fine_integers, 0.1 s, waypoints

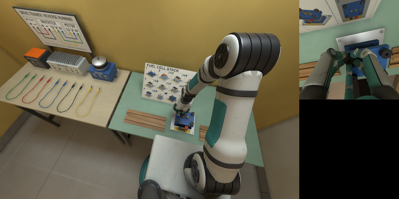R 444 83 89, 0 0 -100, -91 -41 0, 21, tips 0 -19 146, 18 -6 146, 11 14 145, -11 15 145, -18 -5 145. Base. Camera 8 204 909, 50 13 -86, 25 -97 0
44367,8285,8879,26405,-17012,-38,2053,0,-1889,14576,1797,-603,14559,1070,1368,14474,-1095,1496,14523,-1816,-549,14534,0,0,0

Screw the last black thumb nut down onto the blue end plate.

44367,8285,9479,28093,-14127,44,2298,0,-2107,14562,1874,-629,14477,1199,1466,14428,-1140,1566,14435,-1918,-534,14473,40,33,5
